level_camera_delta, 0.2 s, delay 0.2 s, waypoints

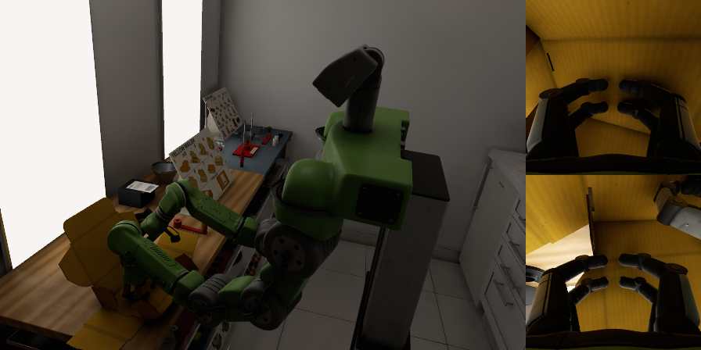R -347 762 1078, -57 82 3, -23 -12 -96, 13, tips 18 -14 130, 18 15 131, -18 15 131, -18 -15 131. L -291 841 966, 10 95 30, -33 32 -89, 13, tips 18 14 130, 18 -15 131, -18 -15 130, -18 14 130. Base. Camera 848, 3 40 92, 100 -8 0

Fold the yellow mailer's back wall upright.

R536517487502501504501t500500500i500500500m500500500r500499501 L499481496502500499506t500505503i500500500m500500500r500504502 B500500500
